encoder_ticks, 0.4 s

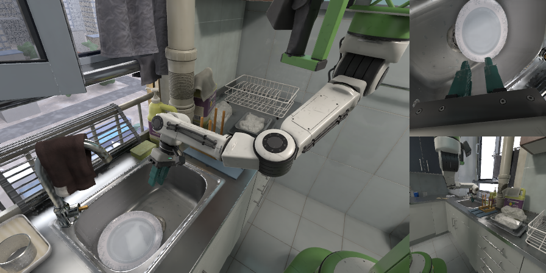R joints -93 66 85 77 -38 -85 10, 660 514 218, -5 46 -89, -6 88 46, 27. Torso joints 467. Base. Camera 171 740 780, 61 -56 -57, -65 -76 6
993,2797,3020,2926,1615,1086,2166,27,467,0,0,2048

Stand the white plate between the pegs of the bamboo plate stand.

1051,2748,3021,2795,1684,1140,2078,27,467,0,0,2048
